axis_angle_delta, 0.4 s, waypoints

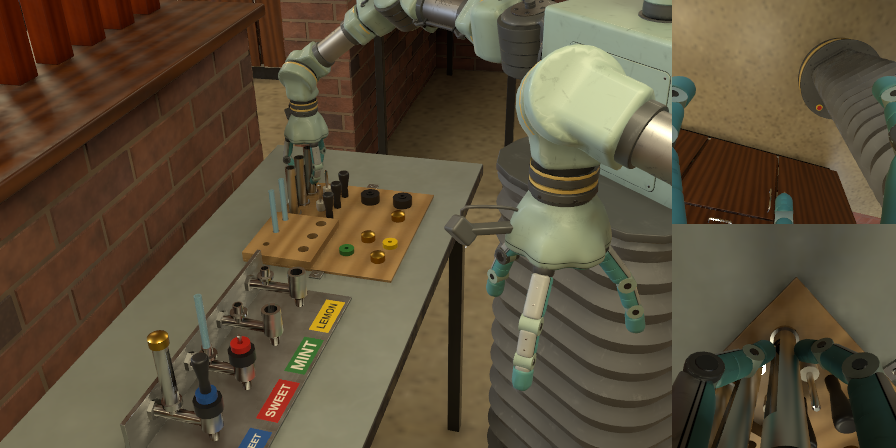R 172 -764 46, 0 0 -100, -83 56 0, 19, tips 0 -17 148, 15 9 148, -16 9 148. L 399 213 354, 0 0 -100, 0 -100 0, 142, tips 0 82 147, 71 -41 147, -71 -41 147. Base. Camera 862 665 849, -40 -76 -51, -87 50 -6

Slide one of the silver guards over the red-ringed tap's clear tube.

right position: 0.0 0.0 1.0; gripper: 0.1; thumb: 0.0 2.4 -1.5; index: -2.9 -1.7 -2.2; middle: 2.9 -1.7 -2.2
left position: 0.0 0.0 0.0
base: 0.0 0.0 0.0
